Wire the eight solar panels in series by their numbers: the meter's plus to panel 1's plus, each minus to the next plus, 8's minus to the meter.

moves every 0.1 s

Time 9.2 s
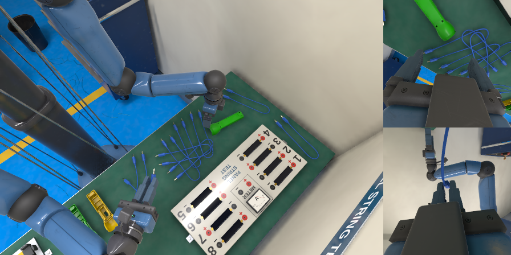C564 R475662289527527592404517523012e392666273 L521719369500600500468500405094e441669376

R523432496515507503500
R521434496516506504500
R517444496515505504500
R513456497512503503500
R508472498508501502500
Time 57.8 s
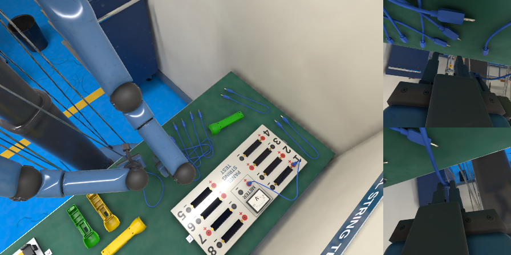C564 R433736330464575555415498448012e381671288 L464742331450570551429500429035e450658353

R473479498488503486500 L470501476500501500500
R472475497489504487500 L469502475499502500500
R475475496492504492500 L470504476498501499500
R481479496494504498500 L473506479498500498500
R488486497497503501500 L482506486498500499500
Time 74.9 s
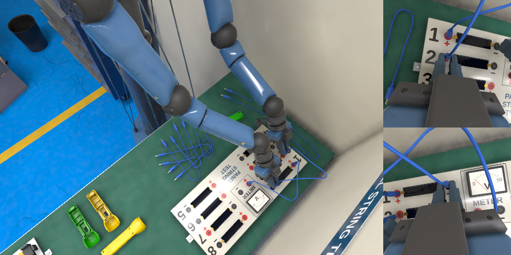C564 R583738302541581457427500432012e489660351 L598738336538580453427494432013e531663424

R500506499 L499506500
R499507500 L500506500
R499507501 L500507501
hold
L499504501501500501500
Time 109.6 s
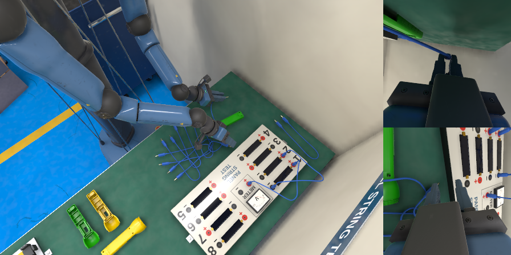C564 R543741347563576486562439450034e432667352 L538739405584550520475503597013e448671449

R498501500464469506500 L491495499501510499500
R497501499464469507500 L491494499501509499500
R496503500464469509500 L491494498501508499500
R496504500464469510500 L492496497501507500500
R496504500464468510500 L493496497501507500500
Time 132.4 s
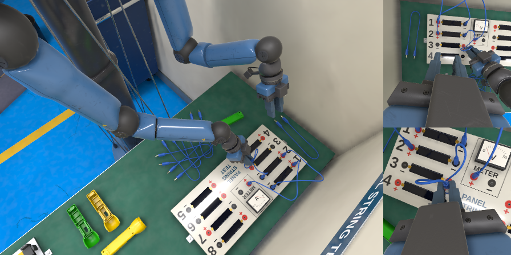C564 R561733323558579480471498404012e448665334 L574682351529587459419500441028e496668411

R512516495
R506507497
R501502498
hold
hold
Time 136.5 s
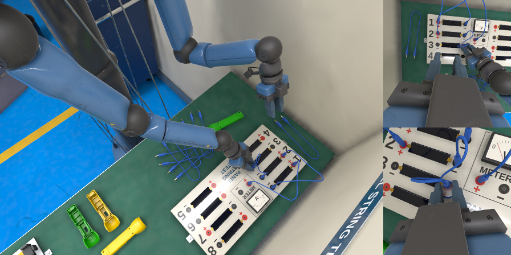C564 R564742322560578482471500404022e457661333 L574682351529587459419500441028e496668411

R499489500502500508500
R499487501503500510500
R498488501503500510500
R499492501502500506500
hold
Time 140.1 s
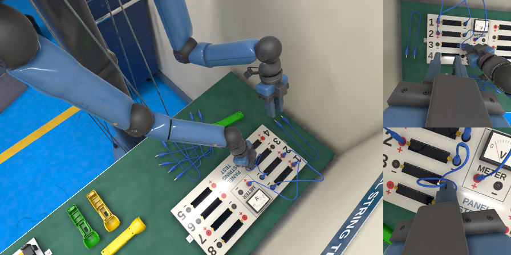C564 R563738322548587485471500404002e461659333 L574682351529587459419500441028e496668411

R500499499500500500500
hold
hold
hold
R501500500500500500525
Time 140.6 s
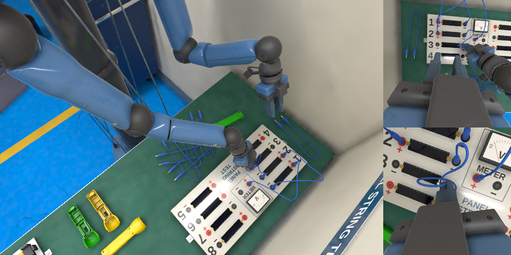C564 R563738322548587485471500404002e460659333 L574681351529587459419500441028e496668411

hold
hold
hold
hold
hold
R498498500
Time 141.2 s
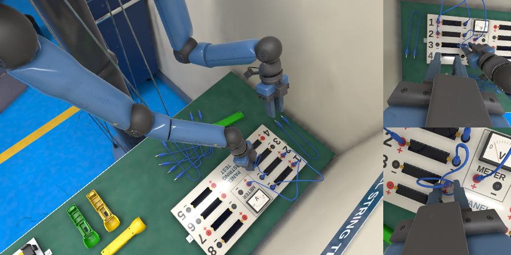C564 R563738322548587485471500404027e461659333 L574682351529587459419500441028e496668411

R494490502
R489480503
R483469505
R479464506
R481467506
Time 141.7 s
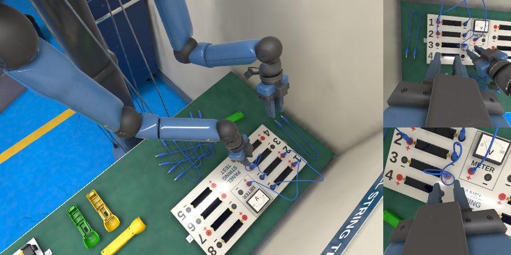C564 R558727323548587485471500404027e449664334 L574682351529587459419499441028e496668411

R486475505
R492485503
R496493501
R499497500
hold
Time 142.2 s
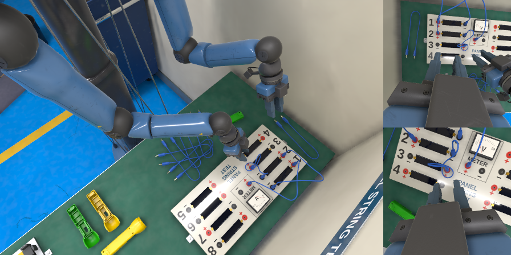C564 R552718325548587485471500404027e444666334 L574682351529587459419500441028e496668411

hold
hold
hold
R493489502
R486476504501500500500 L501499500
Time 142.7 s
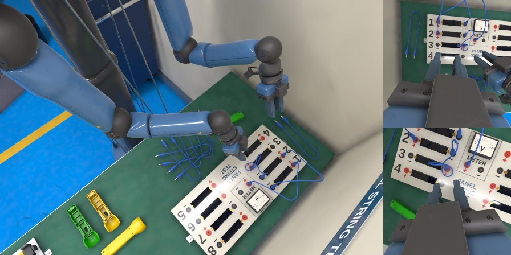C564 R550714326548587485471500404027e443667334 L574682351529587459419500441028e496668411

R479469503504501500500 L504496502500498499500
R472469501508502501500 L509493504499497498500
R467475498510502498500 L516488507499496498500
R465484497509502494500 L522484509499494497500
R463490498502501489500 L526481510499492496500
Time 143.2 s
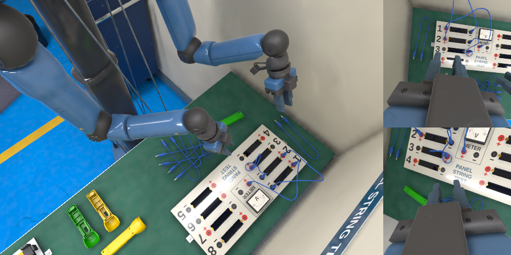C564 R533701325553585495469514406027e428670333 L583676354536585461424502435028e500667410

R461491499495499485500 L529479512499492496500
R458490500490497486500 L531476515498491495500
R457488501488496490500 L533474516498490495500
R466489500492498495500 L530476514498492495500
R477492498497500499500 L525481511499493496500
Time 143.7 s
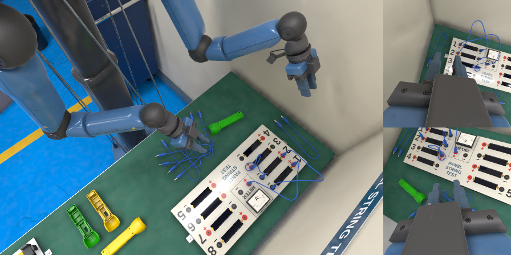C564 R512695326567573486475505403027e396669334 L599663362549580465436505423028e510663408

R489497498499500501500 L515490506
L506497502500499499500
hold
hold
hold
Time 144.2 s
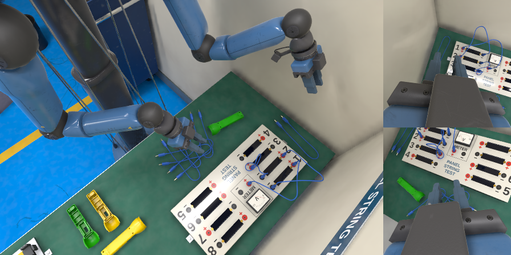C564 R511695325567573486475504403027e393668334 L602661363551579466438506422028e513662408

hold
R499499501
L500500499
hold
L500499500
hold
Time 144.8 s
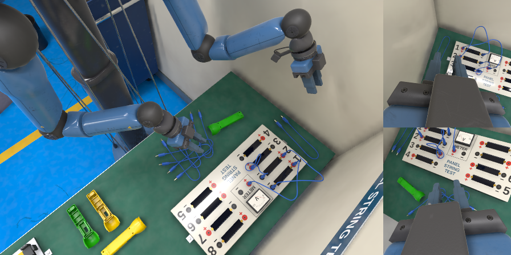C564 R511695325567573486475504403027e393668334 L602661363551579466438506422028e512662408

hold
R500501500 L500501500
R500505500e500506500 L500505500e500506500
R500511500e500512500 L500512500e500512500
R500517500e500518500 L500517500e500518500
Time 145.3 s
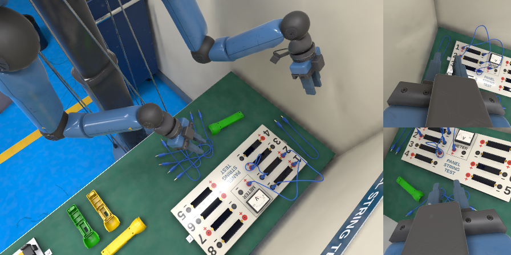C564 R511698325567573486475504403027e393671334 L602664363551579466438506422028e512665408

R500522500e499520500 L500521500e499521500
R500526500e499521500 L500526500e497522501
R500525500e499520500 L500525500e498521501
R499521500e499520500 L499521500e499521500
R499519500e500520500 L499520500e500520500
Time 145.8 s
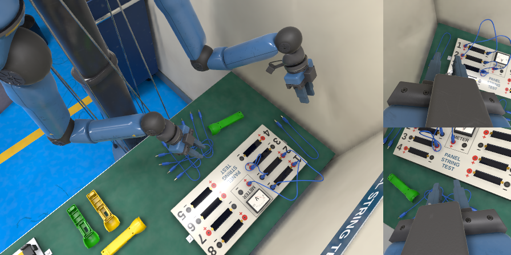C564 R511711325567573486475504403027e393682334 L602677363551579466438506422028e512677408

R500518500e501520500 L500519500e501520500
R500519500e501520500 L500519500e501520500
R500520500e500520500 L500519500e500520500
R500521500e500520500 L500520500e500520500
R500520500e500520500 L500520501e500520500
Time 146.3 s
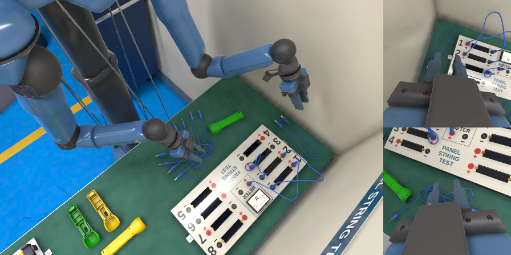C564 R511722325567573486475504403027e393693334 L602688363551579466438506422028e512688408

R500519500e500520500 L499519501e500520500
R500518500e501520500 L499518500e501520500
R500519500e500520500 L500520500e500520500
R500520500e500520500 L500520500e500520500
R500520500e500520500 L500520500e500520500
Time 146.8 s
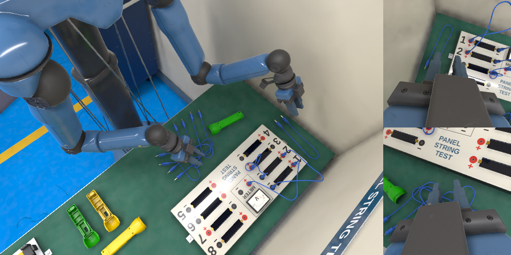C564 R511733325567573486475504403027e393704334 L602699363551579466438506422028e512699408

R500517500e500520500 L500517500e502519499
R499512500e501520500 L500512500e504517498
R500506500e501512500 L500505500e503510499
hold
hold
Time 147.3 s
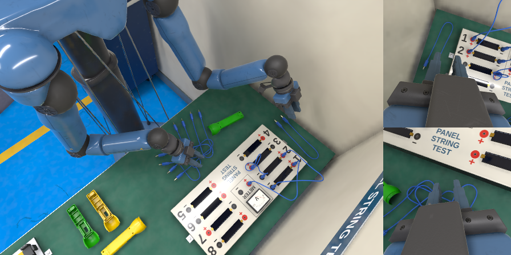C564 R511738325567573486475504403027e393712334 L602704363551579466438506422028e513706407

hold
hold
R499501500500500501500 L502501498
R497503498500501504500 L510504490499499502500
R494506496501502508500 L520507481499499503500
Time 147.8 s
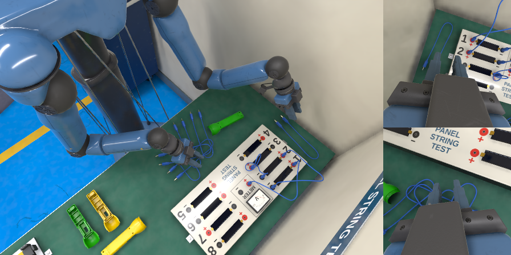C564 R510739325565575486474504403027e394712334 L604705361550579466438505421028e514705407

R492509494501503512500 L529514472499499504500
R492510493501503513500 L534520465499499504500
R493508495501503511500 L533527467499499503500
R495505497500502507500 L530532472499500502500
R497502498500501504500 L526537477
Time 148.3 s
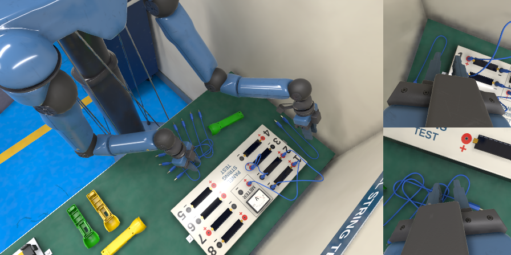C564 R506743322548586484469500405027e400713335 L621718344545582465439500421028e526696398

L524541481
L523543482
L522541483
L517533487
L512524490
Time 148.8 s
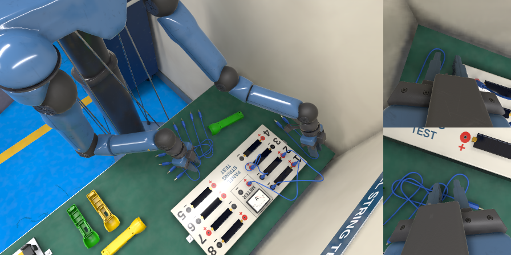C564 R506743322547587484469500405027e401713335 L633739335545582465439499421028e535687392

L507514494
L503506498
hold
L500500500
hold
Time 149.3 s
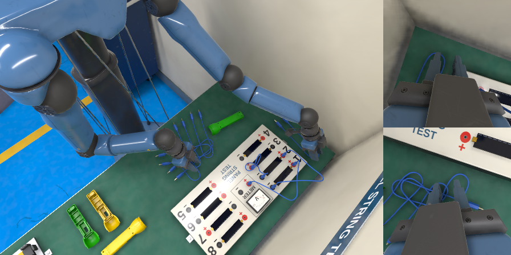C564 R506743322547587484469500405027e401713335 L635743333545582465439499421028e538683391

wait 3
L500500500
hold
hold
L500500500
hold
hold
L500508501501500500500
L500517502
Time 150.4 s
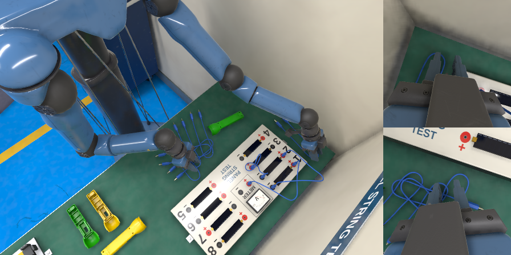C564 R506743322547587484469500405027e401713335 L635745333545582465439500421028e538682390

L500517501
L500513501
L500508500
L500504500
L500501500
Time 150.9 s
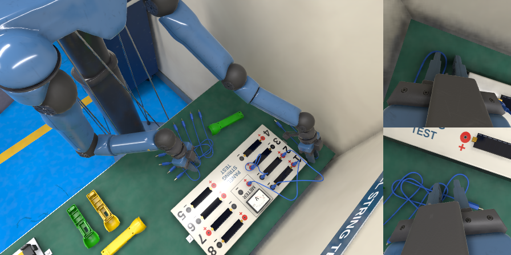C564 R506743322547587484469500405027e401713335 L635751334545582465439500421028e540680389

hold
hold
L500500500500500500473
hold
hold
hold
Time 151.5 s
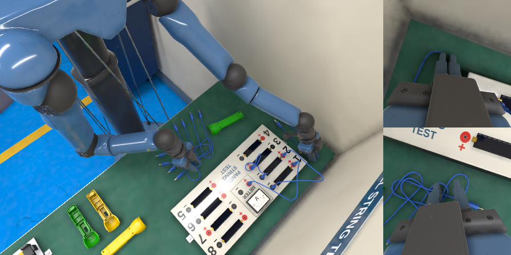C564 R506743322547587484469500405027e401713335 L635751333545582465439500421003e540680389

hold
hold
hold
hold
L500490500
L500478500
